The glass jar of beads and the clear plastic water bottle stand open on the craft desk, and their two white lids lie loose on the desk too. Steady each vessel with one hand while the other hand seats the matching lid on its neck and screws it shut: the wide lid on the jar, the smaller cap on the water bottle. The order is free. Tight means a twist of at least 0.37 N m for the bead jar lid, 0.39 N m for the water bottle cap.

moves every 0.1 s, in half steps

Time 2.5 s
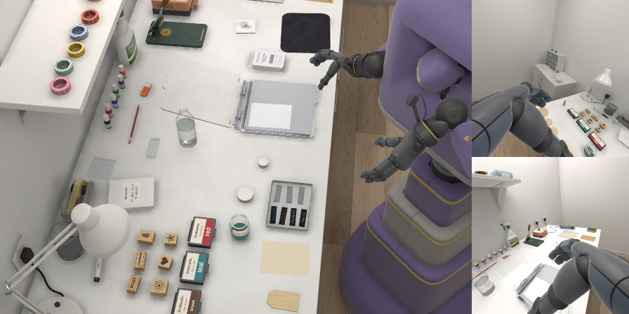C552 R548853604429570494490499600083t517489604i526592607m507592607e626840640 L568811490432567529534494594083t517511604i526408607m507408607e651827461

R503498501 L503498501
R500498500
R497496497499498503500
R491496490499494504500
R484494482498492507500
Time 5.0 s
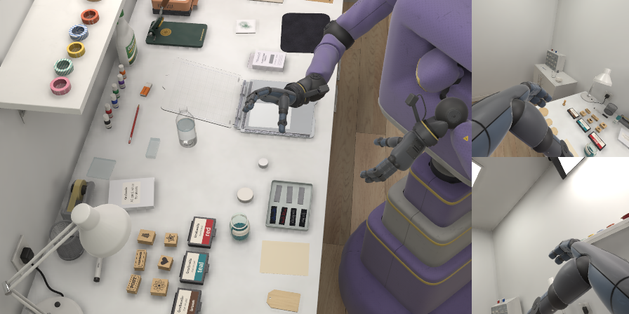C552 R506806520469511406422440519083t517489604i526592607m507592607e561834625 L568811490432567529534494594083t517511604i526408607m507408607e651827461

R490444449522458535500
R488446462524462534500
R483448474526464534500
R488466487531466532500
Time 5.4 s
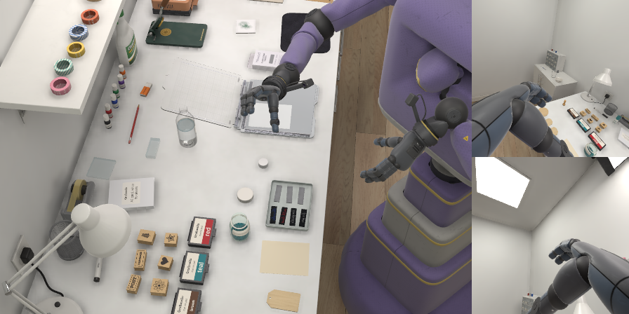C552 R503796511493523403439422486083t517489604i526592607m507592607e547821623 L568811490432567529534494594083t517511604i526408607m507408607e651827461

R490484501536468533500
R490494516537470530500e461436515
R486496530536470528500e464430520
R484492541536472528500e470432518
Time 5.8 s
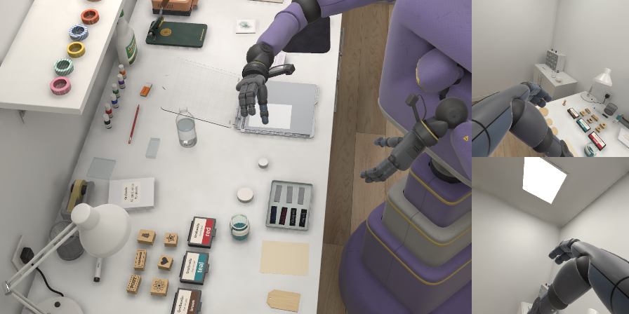C552 R501795514507548413465419453083t517489604i526592607m507592607e538807626 L568811490432567529534494594083t517511604i526408607m507408607e651827461

R496488533532472528500e475442506
R510488518532468528500e476448491
R516488512532466528500e477450480
R513488515532468528500e481452479
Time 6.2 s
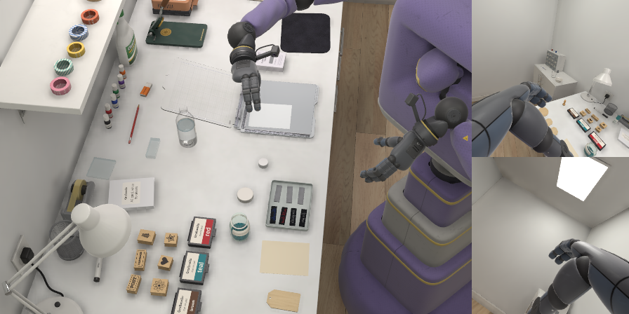C552 R501794519513569429495429430083t517489604i526592607m507592607e533795626 L568811490432567529534494594083t517511604i526408607m507408607e651827461

R510488524531472526500e484454484
R506486532532474521500e486454483
R502484539532476521500e487452485
R501484542531476519500e489452487
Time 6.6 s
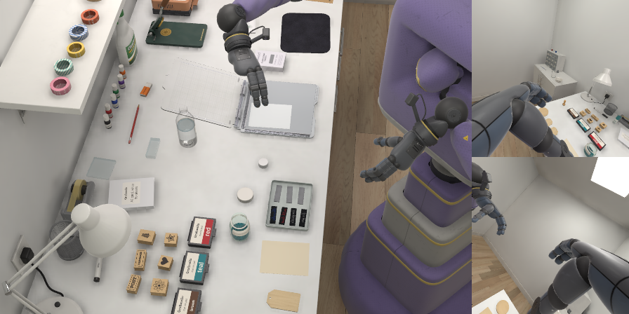C552 R501792526512586450521449417083t517489604i526592607m507592607e530785624 L568811490432567529534494594083t517511604i526408607m507408607e651827461

R498482545530480516500e492456488
R496478545528482514500e494458489
R496476547526484515500e496460493
R497476549525486513500e496462493
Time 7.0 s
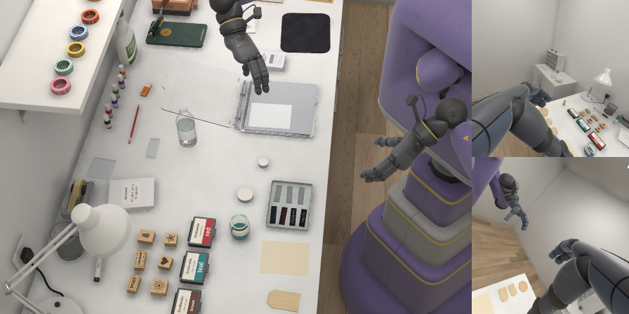C552 R499788537507595471538470412083t517489604i526592607m507592607e529775622 L568811490432567529534494594083t517511604i526408607m507408607e651827461

R496476547524488509500e498466492
R498476545521490508500e498468494
R499476542519490507500e498468494
R498476539518492505500
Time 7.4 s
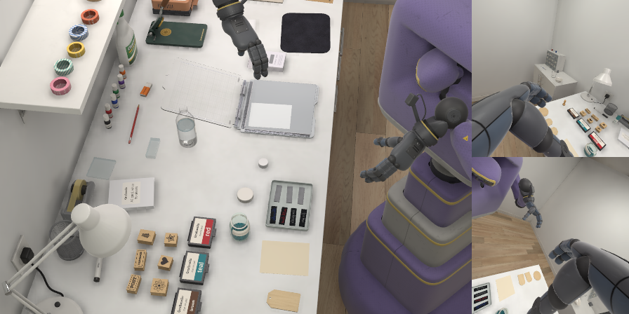C552 R498784547503599487547487413083t517489604i526592607m507592607e529768622 L568811490432567529534494594083t517511604i526408607m507408607e651827461

R498478534516494505500
R501482529512494505500
R502482525509496503500
R502486520509496501500
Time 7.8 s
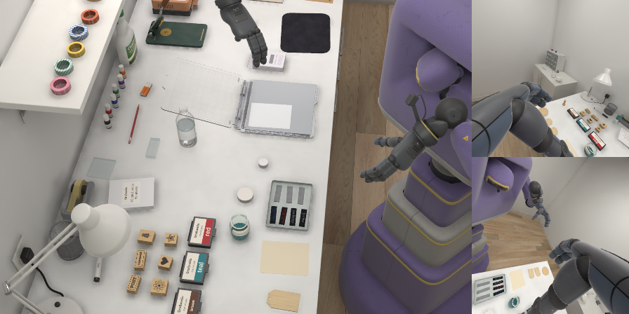C552 R497780554501600497550497414083t517489604i526592607m507592607e529765622 L568811490432567529534494594083t517511604i526408607m507408607e651827461

R504488513507498502500
R504492507
hold
hold
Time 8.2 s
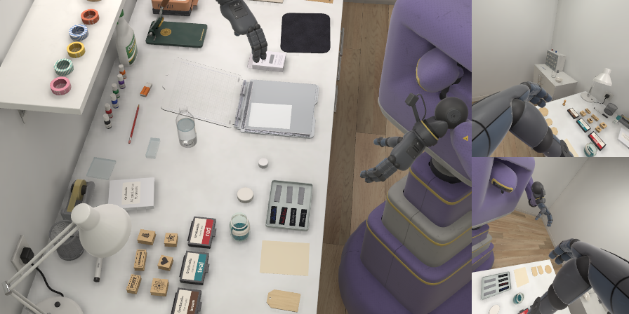C552 R497779557500600500551500414083t517489604i526592607m507592607e529764622 L568811490432567529534494594083t517511604i526408607m507408607e651827461

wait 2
R504496501
R506494500
R508494499
R506496500
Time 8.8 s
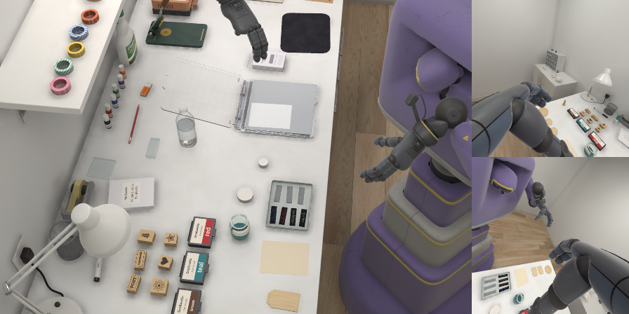C552 R497778557500600500551500414083t517489604i526592607m507592607e529764623 L568811490432567529534494594083t517511604i526408607m507408607e651827461

hold
hold
hold
R504500499 L502502499e497510505
R504508499 L502508499e499524515
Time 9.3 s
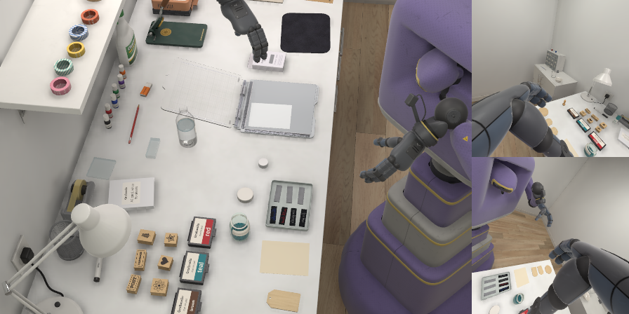C552 R497779556500600500551500414083t517489604i526592607m507592607e529764623 L568812490432567529534494594083t517511604i526408607m507408607e651828461

R504514501e497526490 L504514501e500534519
R504520501e496536489 L504520499e500538519
R504528499e496542487 L502528499e498546520
R504532499e494546489 L502532499e495550518
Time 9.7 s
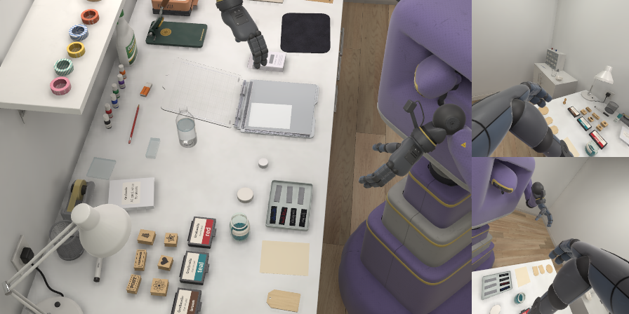C552 R497785556500600500551500414083t517489604i526592607m507592607e528771622 L568817490432567529534494594083t517511604i526408607m507408607e651836466

R504538501e494552489 L504540499e498556520
R504544501e495556491 L504544501e500558519
R504550499e496558493 L503548501e504560520
R504548499502500499500e496554493 L503546501e504556518
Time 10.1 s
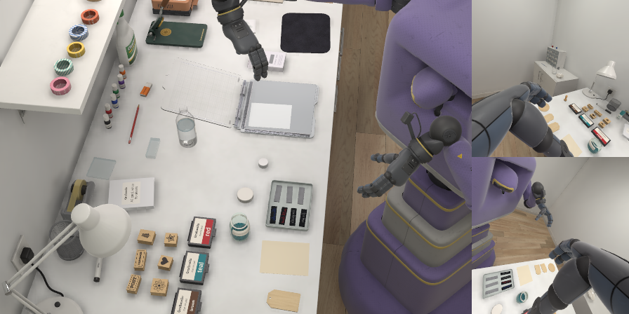C552 R497796556500600500551500414083t517489604i526592607m507592607e527783621 L568828490432567529534494594083t517511604i526408607m507408607e651849470

R503540501e496548493 L502540499e500550513
R504534501e496544493 L504538499e497548509
R504536499e494546494 L504538499e495550510
R504542499e494550494 L504542499e495552512
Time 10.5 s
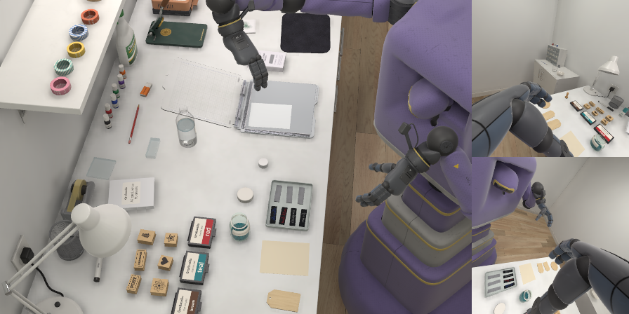C552 R497803556500600500551500414083t517489604i526592607m507592607e526794620 L568836490432567529534494594083t517511604i526408607m507408607e651860473

R502542499e494552496 L502542499e497552511
R503538501e494550494 L503538501e495548510
R504534501e494546494 L503534501e492546509
R504538499e494548496 L504538499e494548508
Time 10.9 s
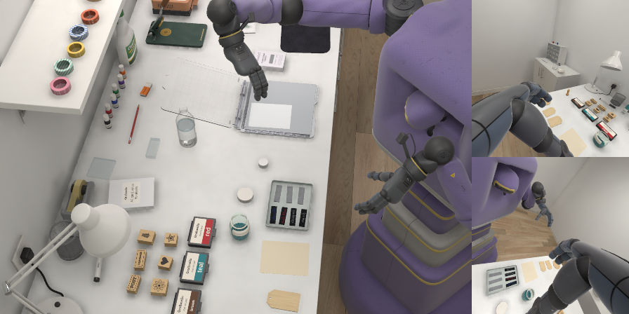C552 R497814556500600501551500414083t517489604i526592607m507592607e525805620 L568846490432567529534494594083t517511604i526408607m507408607e650871475

R504538499e492548496 L504540499e494548508
R504542499e492550496 L502542499e495550510
R504540499e492550494 L502540499e494550508
R504540499e492550494 L504542499e495550510
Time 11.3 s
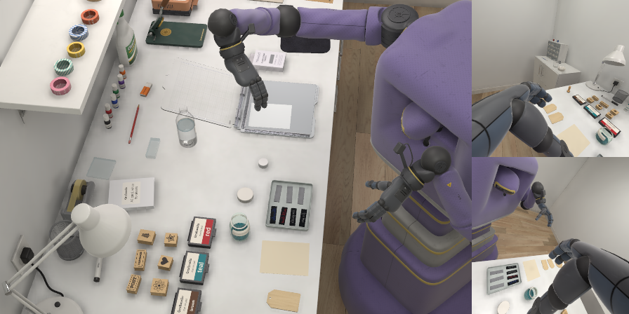C552 R497822556500600500551500414083t517489604i526592607m507592607e524816620 L568854490432567529534494594083t517511604i526408607m507408607e649881477

R504540499e492550496 L504540499502500499500e492550509
R503542501e492552496 L502542499e495550510
R503540501e492550496 L502540499e494548508
R504538501e492548494 L503540501e494548508
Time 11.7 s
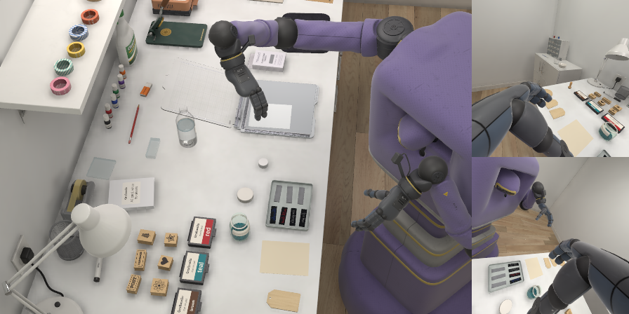C552 R497833556500600500551500414083t517489604i526592607m507592607e522827620 L568865490432567529534493594083t517511604i526408607m507408607e648892479

R504536499e492546494 L504536501e492546509
R504538499e492548494 L504538501e492548509
R504540499e491548497 L502540499e494548508
R504540499e490550495 L502540499e494548508
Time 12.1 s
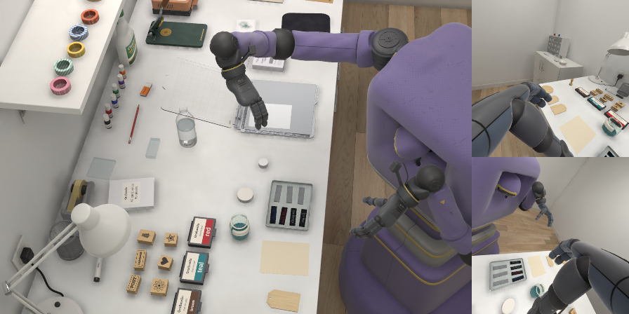C552 R497841556500600501551500414083t517489604i526592607m507592607e520837620 L568873490432567529534493594083t517511604i526408607m507408607e647903481

R502536499e490548495 L502536499e492546509
R503534501e490546495 L502538499e492546507
R504538501e491548497 L499548496501500497500e494546502
R504538499e491548497 L496552495503500497500e497546499
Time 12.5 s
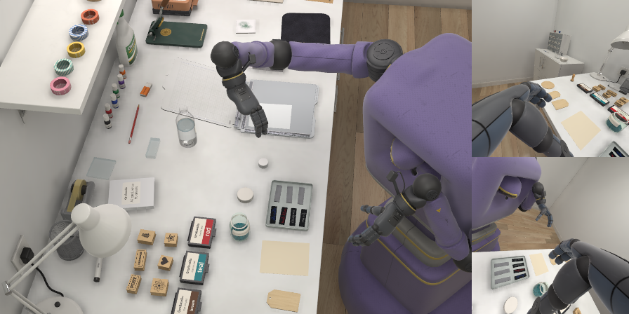C552 R497850556500600500551500414083t517489604i526592607m507592607e518848620 L567884489433568530534492594083t517511604i526408607m507408607e645913483

R504540499e490548495 L496554495503500497500e499546498
R504534499e490546495 L496550495501500497500e495544497
R504538501e490548495 L496554495503500497500e497546497
R503538501e490548495 L496552493503500497500e495546497
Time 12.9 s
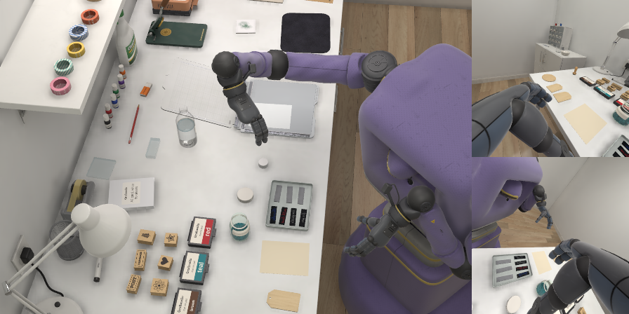C552 R497858556500600500551500414083t517489604i526592607m507592607e517858620 L566894489434569531534490594083t517511604i526408607m507408607e645923482

R503538501e488550495 L496556493503500495500e495546497
R504536499e488548495 L494554496503500495500e493546498
R504538499e488548495 L494554496503500497500e495546497
R504540501e488550495 L496558493503500497500e497548497
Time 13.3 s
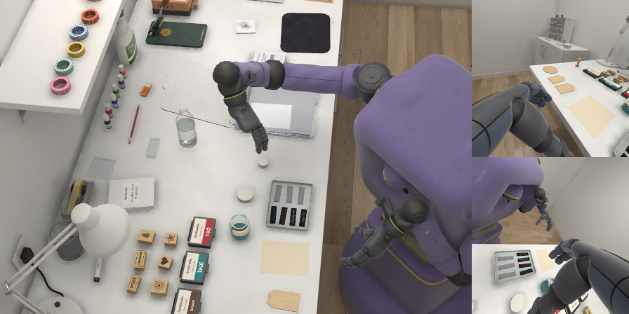C552 R497867556500600500551500414083t517489604i526592607m507592607e514868620 L564906487437570533533486593083t517511604i526408607m507408607e644933482

R504540501e488552495 L496560493504500494500e497548497
R504536501e487550494 L496556495e495546497
R504530501e487548492 L496548495503500497500e489544497
R504526501e486544490 L497540497503500497500e482544495
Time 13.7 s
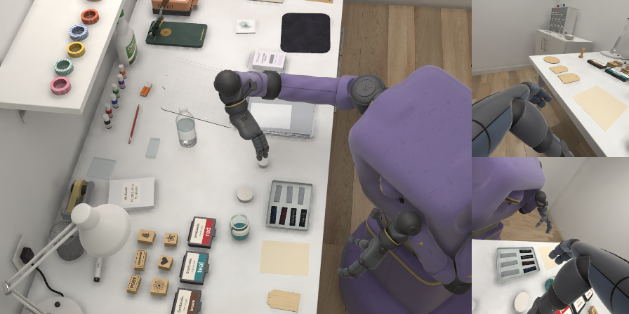C552 R497876556500600500551500414083t517489604i526592607m507592607e512879619 L563920486439572535533482593083t517511604i526408607m507408607e643943481

R504518501e489534491 L497528497e484532497
R504510501e494522494 L499520498501500497500e495520497
R505504503e496514495 L502512499e500508500
R504500501
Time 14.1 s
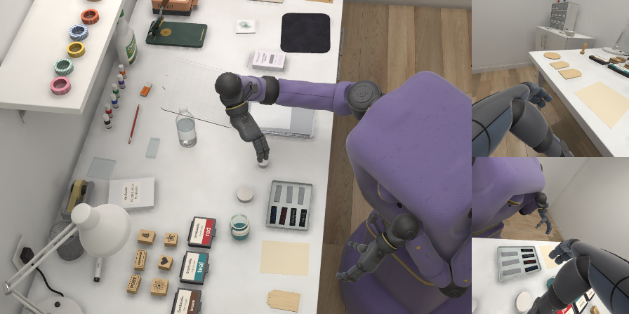C552 R497878557500600500551500414083t517489604i526592607m507592607e510884619 L562924486440572535532481593083t517511604i526408607m507408607e641948481

hold
hold
hold
R496514493t500504501i500495500m500495500e501502504 L487488500501502502500
R489534485e504500511 L471474501502508506500
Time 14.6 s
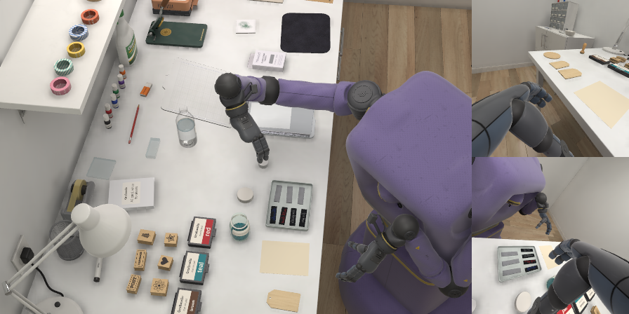C552 R497878556500600500551500414083t517489604i526592607m507592607e510884619 L562924486440572535532481593083t517511604i526408607m507408607e640948481

R478558476i500495500m500495500e504502513 L453454503504518511500e451480472
R469574468499500503500t500505501i500495500m500495500e502514499 L438442503504526518500e444468436
R463586463t500505501i500498500m500499500e500528485 L421452502504530520500e453460412
R465592463t500514502i500492501m500496501e499536477 L406470503507530521500e464456408
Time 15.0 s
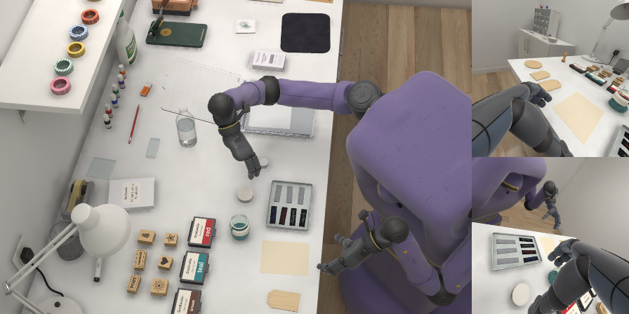C552 R490895550500600500551500414073t517496606i526585607m507585607e511887620 L547914487440564548550484585083t517511604i526408607m507408607e629942470

R471592469t500503501i500497500m500498500e502536479 L399484505507532521500e472454412
R480590477t500509501i500492500m500496500e503536484 L397494506507532521500e474448418
R489570487t500498500i500499500m500500499 L394500504507532521500e472442425
R498544494t500505500i500495500m500498500 L396502504507532521500e465444450
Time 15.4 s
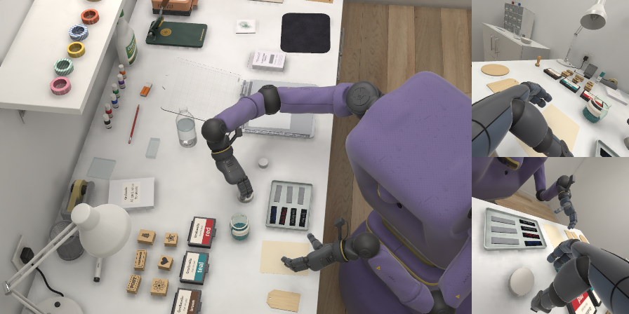C552 R485914545500600500551500414061t517504607i526580607m507580607e512894617 L525912489445553564571489570083t517511604i526408607m507408607e622931452

R502522499t500494499i500503500m500503500 L394504504507532521500e456452480
L396506508507530521500e446458502
L406514520506526519500
R502498499t500497499 L420522532505522517500
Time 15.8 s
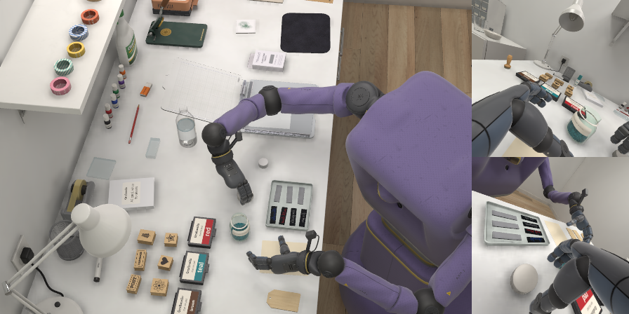C552 R485917545500600500551500414068t517499606i526583607m507583607e513895618 L502913491454542578585497552083t517511604i526408607m507408607e611921451

L445522539503514510500
L471516534499504504500
L490508522
hold
